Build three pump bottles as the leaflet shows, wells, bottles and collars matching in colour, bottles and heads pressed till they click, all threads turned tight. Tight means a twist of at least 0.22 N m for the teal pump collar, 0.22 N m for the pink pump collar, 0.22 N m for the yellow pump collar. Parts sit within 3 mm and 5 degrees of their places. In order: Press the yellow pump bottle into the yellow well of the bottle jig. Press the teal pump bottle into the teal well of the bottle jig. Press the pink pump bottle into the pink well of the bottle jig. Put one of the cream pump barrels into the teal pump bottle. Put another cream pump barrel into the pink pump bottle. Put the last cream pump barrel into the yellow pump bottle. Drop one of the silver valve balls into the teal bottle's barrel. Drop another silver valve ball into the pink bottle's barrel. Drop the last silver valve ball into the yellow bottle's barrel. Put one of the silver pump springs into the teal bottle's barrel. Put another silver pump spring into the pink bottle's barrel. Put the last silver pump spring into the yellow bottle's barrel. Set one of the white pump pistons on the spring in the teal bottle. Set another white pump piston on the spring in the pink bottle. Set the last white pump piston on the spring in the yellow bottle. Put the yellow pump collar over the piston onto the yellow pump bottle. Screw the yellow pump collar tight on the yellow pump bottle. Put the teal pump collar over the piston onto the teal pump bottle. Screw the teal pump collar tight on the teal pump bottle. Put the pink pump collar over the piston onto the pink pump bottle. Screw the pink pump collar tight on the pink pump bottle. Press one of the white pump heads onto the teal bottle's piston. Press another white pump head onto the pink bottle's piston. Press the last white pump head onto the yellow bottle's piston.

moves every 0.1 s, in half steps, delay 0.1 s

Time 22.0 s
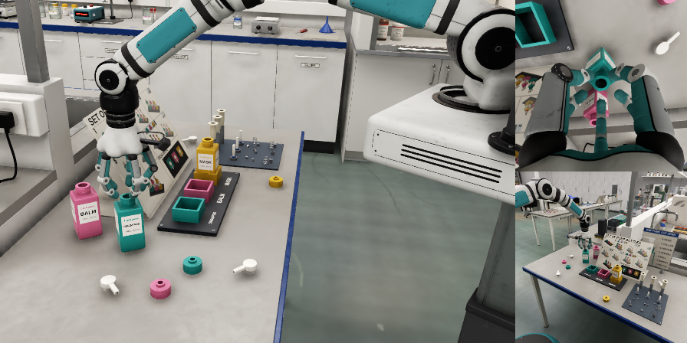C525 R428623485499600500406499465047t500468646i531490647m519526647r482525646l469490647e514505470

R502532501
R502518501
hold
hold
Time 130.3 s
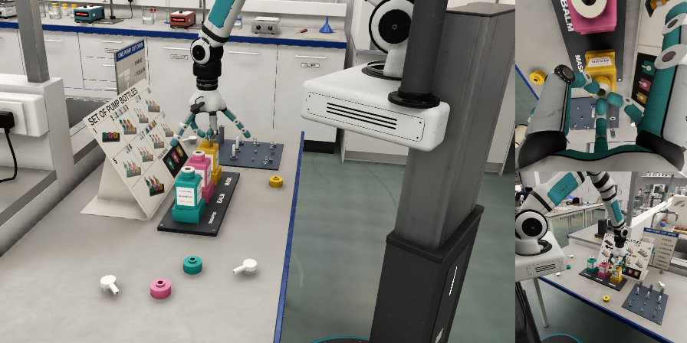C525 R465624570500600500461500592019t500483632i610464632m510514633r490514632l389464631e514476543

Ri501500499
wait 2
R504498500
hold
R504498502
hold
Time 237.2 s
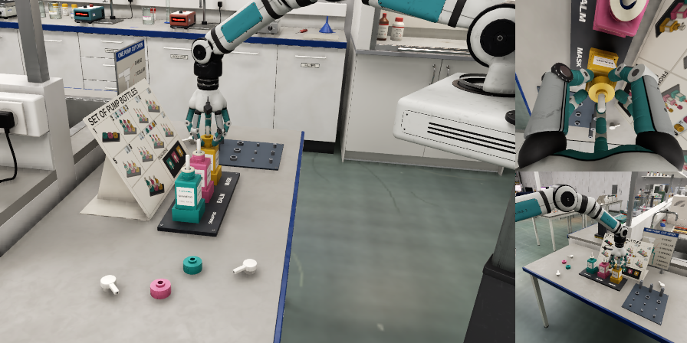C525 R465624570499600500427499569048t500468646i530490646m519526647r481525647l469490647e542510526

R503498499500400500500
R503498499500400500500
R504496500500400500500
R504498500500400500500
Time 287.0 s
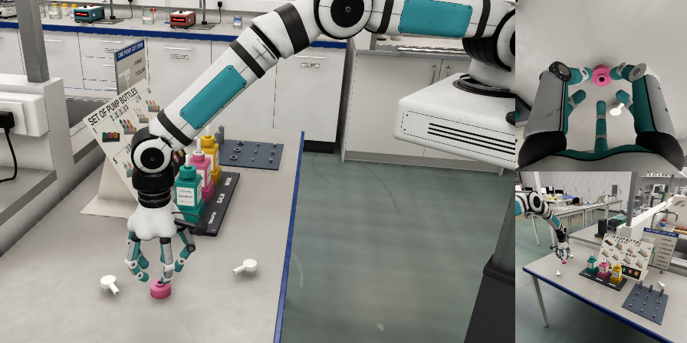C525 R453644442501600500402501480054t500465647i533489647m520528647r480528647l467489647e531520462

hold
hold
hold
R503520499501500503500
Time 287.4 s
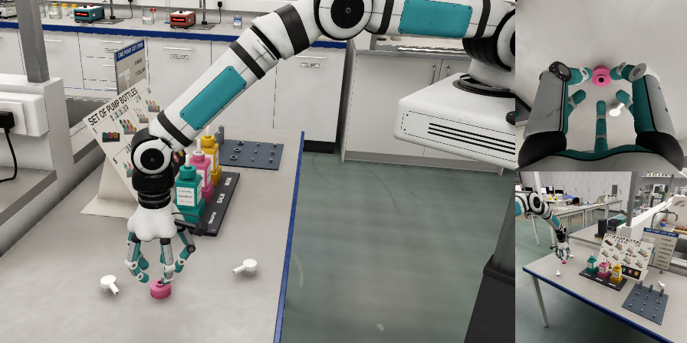C525 R453645442501600500402501479054t500465647i533489647m520528647r480528647l467489647e531520462

R503544499
R504550500
R502540501499500502500
R504522502
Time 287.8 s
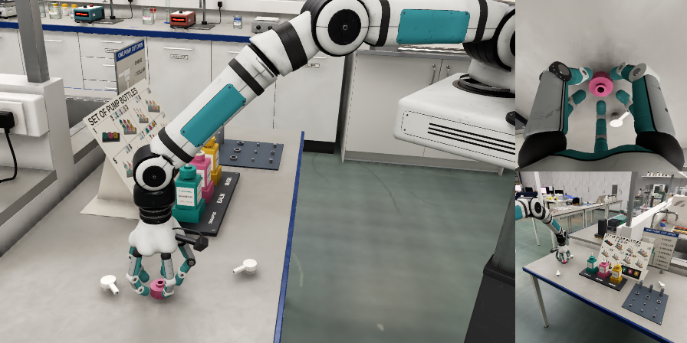C525 R453654442500600500402500479054t500465647i533489647m520528647r480528647l467489647e531526461

R504506500
R503498499
Rt500502500i498501500m499498500r501498500l502501500
Rt500505500i494502500m497496500r503495500l505502500
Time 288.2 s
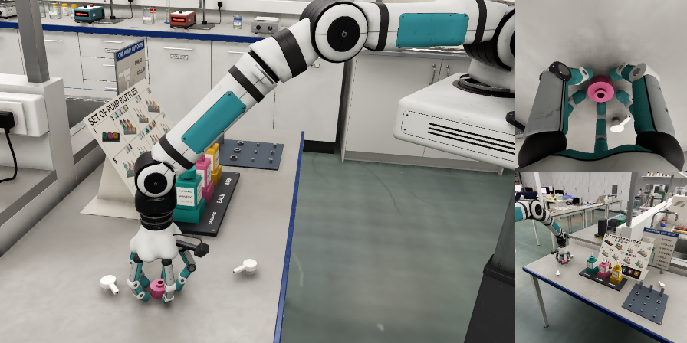C525 R453656442499600500402499479054t500465647i533489647m520528647r480528647l467489647e531529461

Rt500508500i491503500m495493500r505493500l508503500
Rt500505500i494502500r503496500l510503500
Rt500505500i494502500m497496500r503496500l505502500
Rt500501499i498500499m499499499r501499499l501500499
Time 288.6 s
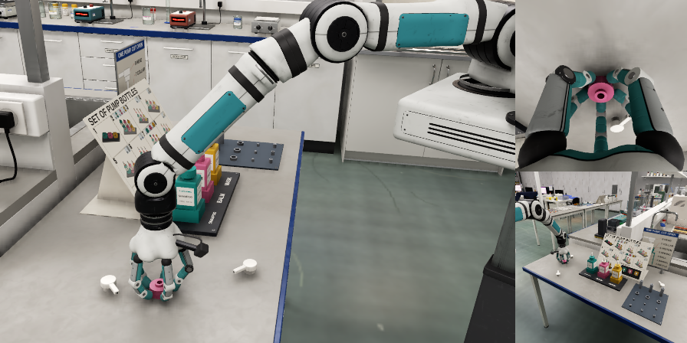C525 R452656442499600500402499479040t500472647i526492647m516522647r483523647l474492647e531529461

Rt500505498i491502496m495494497r505493497l507502496
Rt500510495i485505492m491488493r509488493l515505492
Rt500509496i487504494m493489494r508489494l513504494
hold
Rt500507497
hold
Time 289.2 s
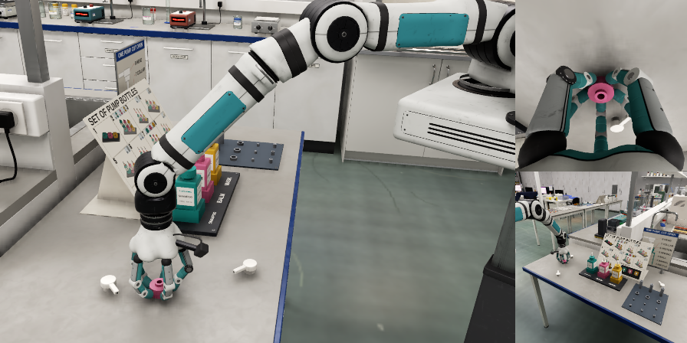C525 R452656442499600500402499479036t500474646i524492646m515521646r485521646l475492646e531529461

Ri488505494
R504492502500498500500
R507468508500488500500
R510440519500474500500
R517424543500458500500
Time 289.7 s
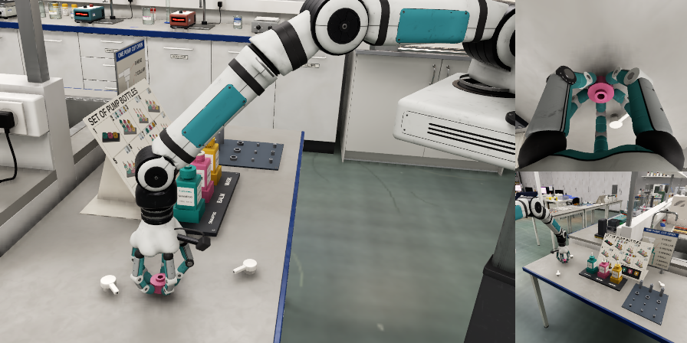C525 R453652443499600500404499472036t500474646i524492646m515521646r484521646l475492646e531526462

R526422566500446500500t500508496i487505493m493490494
R530428580500442500500t500509495i485505492m492488493r509488493l514505493
R533434586501442498500t500511495i484506491m491487492r510487492l516506492
R535440591501442498500i483506491m490486492r511486491l517506492
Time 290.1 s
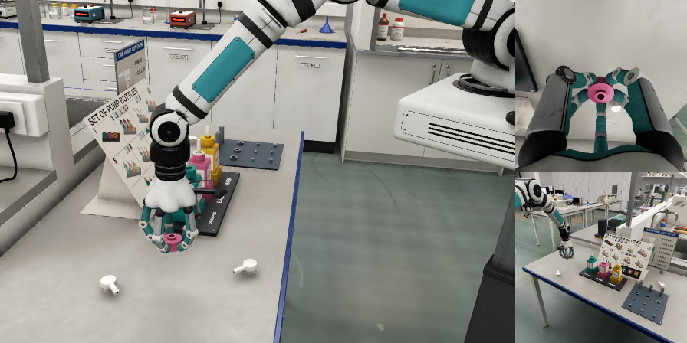C525 R458636458499600499423499436036t500474645i524492646m515521646r484521646l475492646e533506469

R534444593500440500500
R531444594500440500500
R526444596501440498500
R520444597501440498500
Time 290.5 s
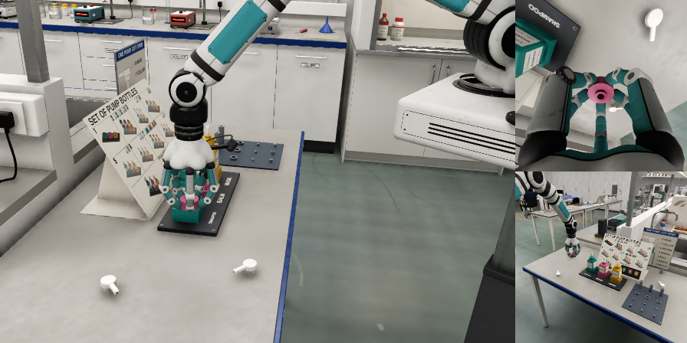C525 R464623479499600499459498409035t500475645i524492646m515521646r485521646l475492646e538491480

R516446597503442499500
R510444596502442501500
R507444597500440500500
R501444598501440498500
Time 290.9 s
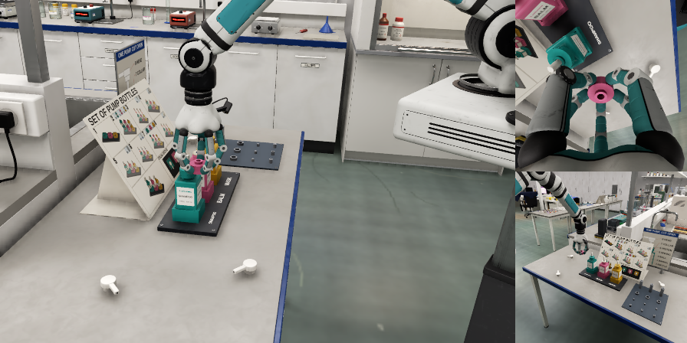C525 R467611501499600499503499400035t500475645i524492646m515521646r485521646l475492646e543482491

R495446597501440498500
R490446599502440501500
R490450599502442501500
R489458601500442500500
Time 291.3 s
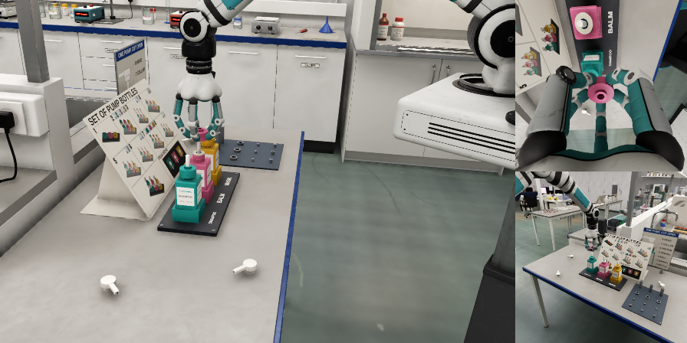C525 R465601520500600499543499410035t500475645i524492646m515521646r485521646l475492646e547480501

R488470598500444500500
R493498576500452500500
R497522548502464501500
R499520522502480501500
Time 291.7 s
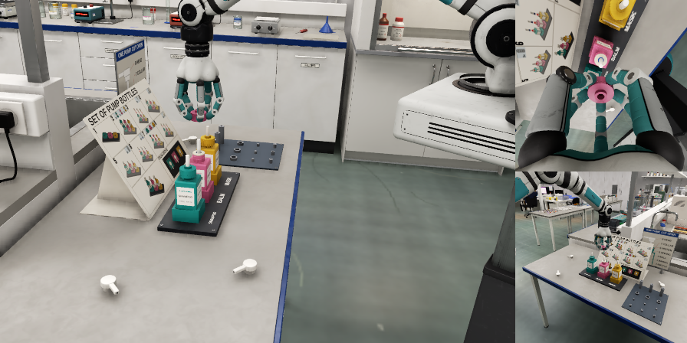C525 R462597542501600499578498437035t500475645i524492646m515521646r485521646l475492646e546485510

hold
Rt500507497i489505495m494490495r507490495l511504495
hold
R503500499
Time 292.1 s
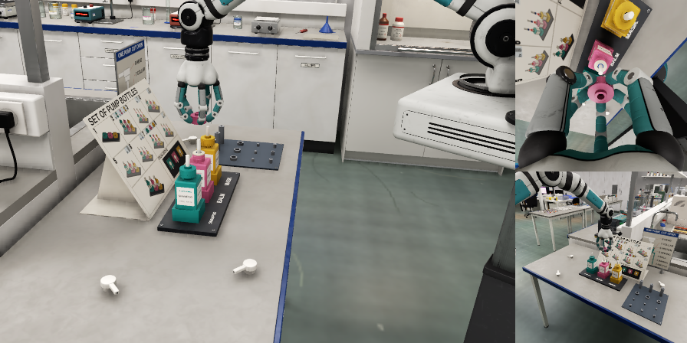C525 R462599543501600499581499441035t500474646i524492646m515521646r484521646l475492646e545487511

R503518499
R503538499
R502550501
R504552502
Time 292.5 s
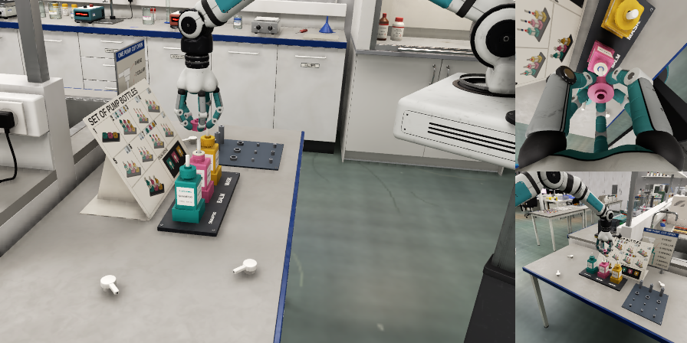C525 R461603543501600499581499441036t500474646i524492646m515521646r484521646l475492646e544490511

R504544500
R504534500501500503500
R504526500
R504520500
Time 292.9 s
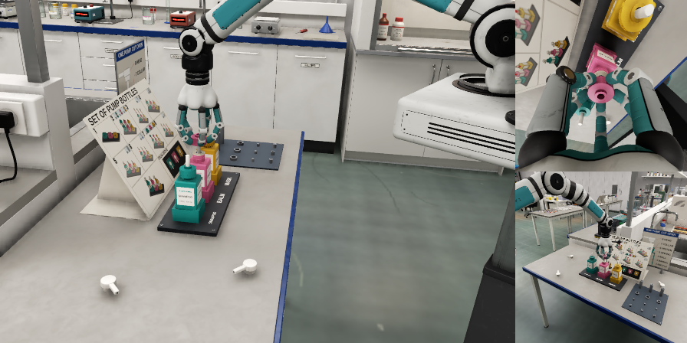C525 R461613543500600500581499441036t500474646i524492646m515521646r484521646l475492646e542495512

R503510499
R503502499
hold
hold
R502508501
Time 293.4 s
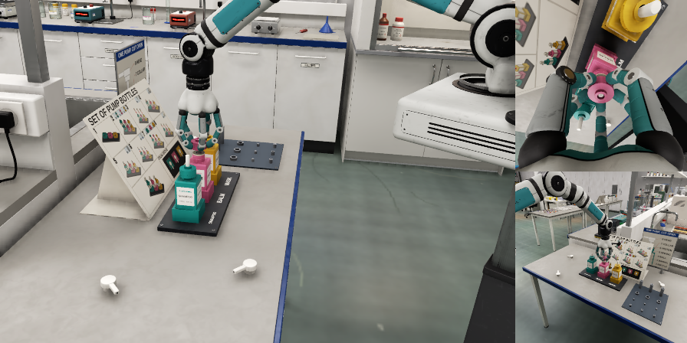C525 R461617543500600500581500441036t500474646i524492646m515521646r484521646l475492646e541497513

R502520501
R504520500
R503514499
R503512499
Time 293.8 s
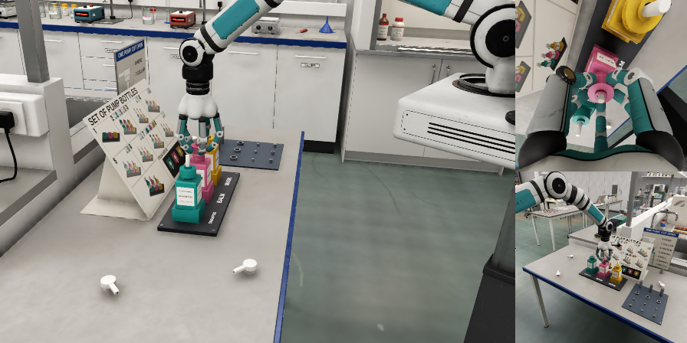C525 R461620543500600500581500441036t500474646i524492646m515521646r484521646l475492646e540499513

R502510501500508500500
R504504500500544500500t500508497i487505494m493489495r509490494
R504502500499584502500t500510495i485506492m492487493r510487492l514505493
R504502500499600502500t500512494i483507491m490486492r511486491l516505492
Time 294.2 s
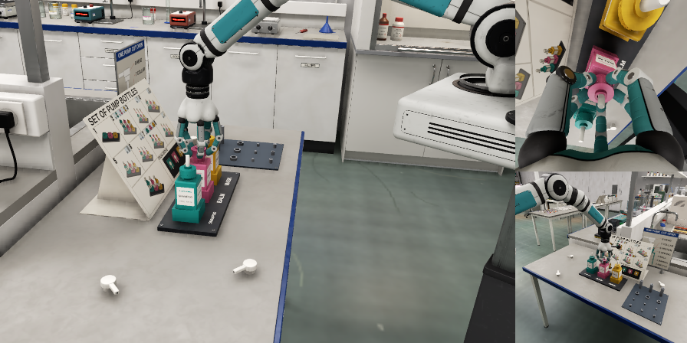C525 R461622543500600500577500436036t500474646i524492646m515521646r485521646l475492646e539500513

R504502500500604500500t500512495
R504502500498604499500
R505502498498604499500r510485491
R505502498500604500500
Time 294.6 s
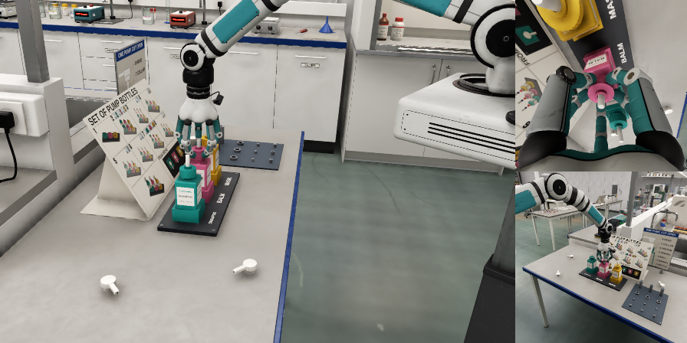C525 R461622543499600499502499400035t500475646i524492646m515521646r485521646l475492646e540500513

R505502498500604500500
R505502498500606500500
R505502498500606500500
R505502498500604500500
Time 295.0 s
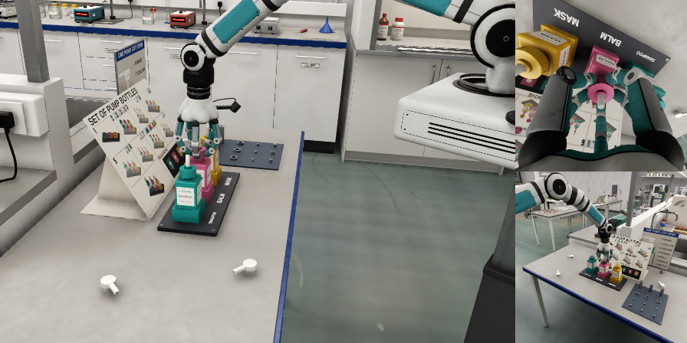C525 R461622543499600500438499422035t500475646i524492646m515521646r485521646l475492646e540500513

R505502498498604499500
R505502498498604499500
R504502500500604500500
R505502498500604500500
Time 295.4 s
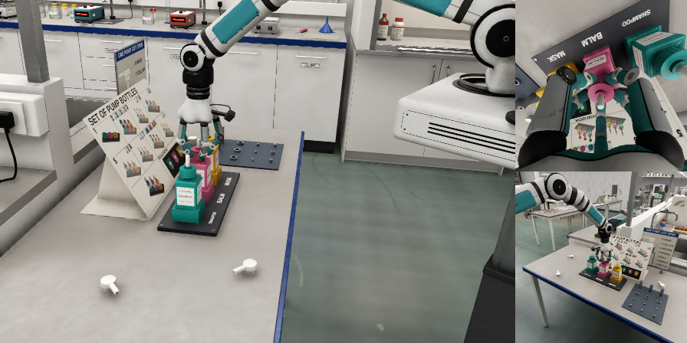C525 R461622543499600500400499499035t500475646i524492646m515521646r485521646l475492646e539500513

R505502498500604500500
R503502499500604500500
R503502499500606500500
R504502500499606502500
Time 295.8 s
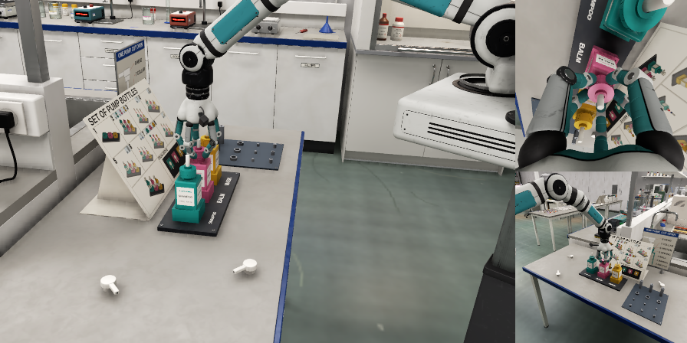C525 R461623543500600501429499571035t500475646i524492646m515521646r485521646l475492646e539500513

R504502500499604502500
R504502500500604500500
R504502500500604500500
R504502500500604500500
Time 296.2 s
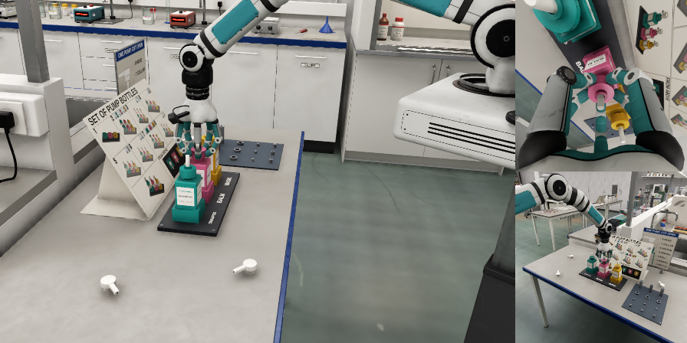C525 R461623543500600501491499600035t500475646i524492646m515521646r485521646l476492646e539501513

R504502500500604500500i484507492r511485491l516504493
R504502500500604500500
R504502500500604500500
R504502500500606500500
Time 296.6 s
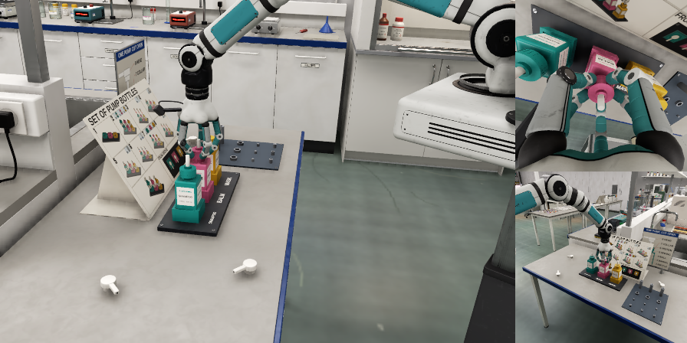C525 R461623543501600501572499570035t500475646i524492646m515521646r485521646l476492646e539501513

R504502500499606502500
R504502500499604502500
R504502500498576499500
R504502500498534499500
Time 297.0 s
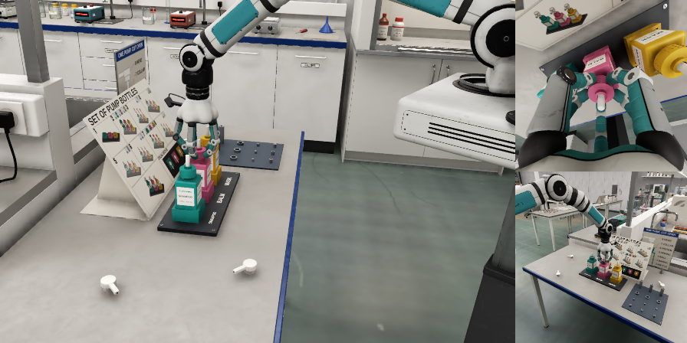C525 R461623543500600500600500497035t500475646i524492646m515521646r485521646l476492646e539501513

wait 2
Rt500508496i488505494m493490494r508489494l511503495
Rt500502499i496502499m498497499r502497499l503501499
Rt500499500i501500500m500501500r500501500l499500500
hold
Rt500499500m501500500r500500499
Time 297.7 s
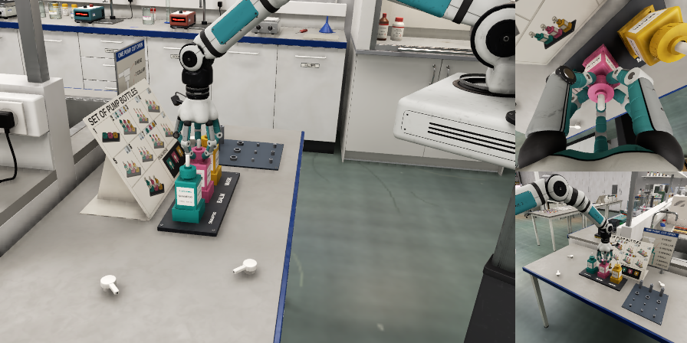C525 R461623543500600499598500483038t500473646i525492646m516522646r484522646l474492646e539501513

Rt500499500i501500500m501500500r499500500l499500500
Rt500497500i503499500m502502500r498502500l497499500
Rt500497500i503499500m502503500r498503500l497499500
Rm501502500r499502500
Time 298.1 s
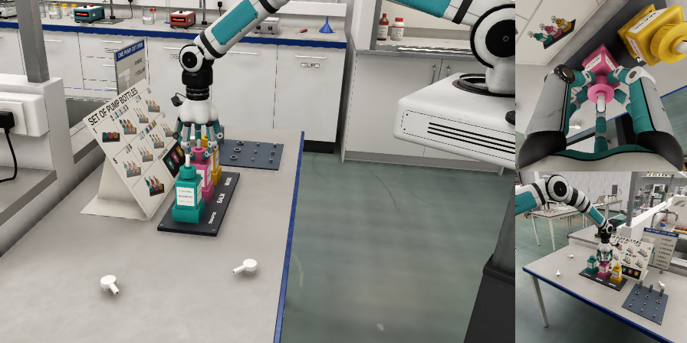C525 R461623543500600499598499483042t500471646i527491646m517523646r483523646l472491646e539502513

Ri502499500m501501500
R503496499502490501500t500499500m501501500r500501500l499499500
R503496499502452501500
R503496499500414500500t500499500i501500500
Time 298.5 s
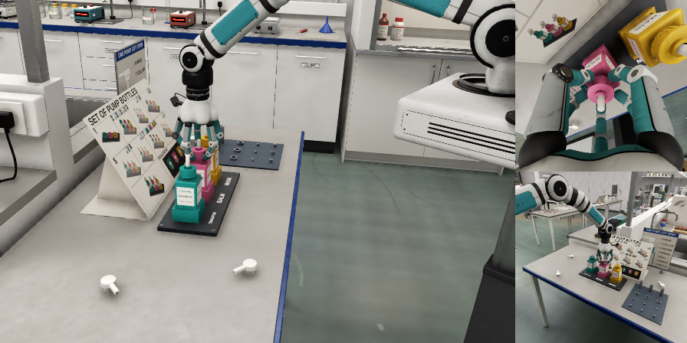C525 R461623543500600500600500491046t500469646i530490646m518525646r482525646l471490646e539501513

R504496500500398500500l499500500
R504496500500396500500
R503496499500396500500
R502496501500398500500
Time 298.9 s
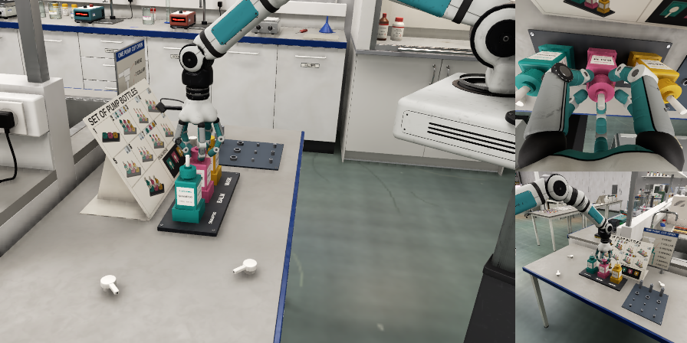C525 R462623543501600500578499563047t500469646i530490646m519526646r482525646l470490646e539501513

R502496501500400500500
R504498500499400502500
R504498500499400502500
R502496501500400500500
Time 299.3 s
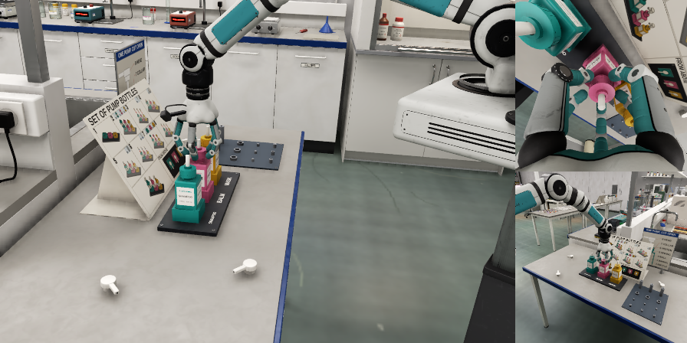C525 R462623543500600500511500599047t500469646i530490646m519526646r482525646l470490646e539501513

R502494501500400500500
R503496499500400500500
R504496500500400500500
R503496499500400500500
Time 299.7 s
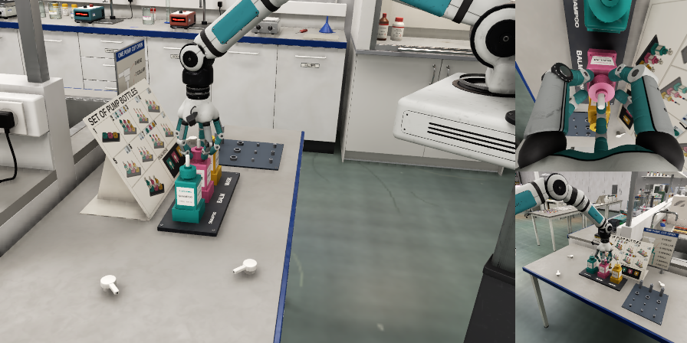C525 R461622543500600500439500579047t500469646i530490646m519526646r482525646l470490646e539500513

R503496499500400500500
R503496499500400500500
R502498501500400500500
R504498502500400500500
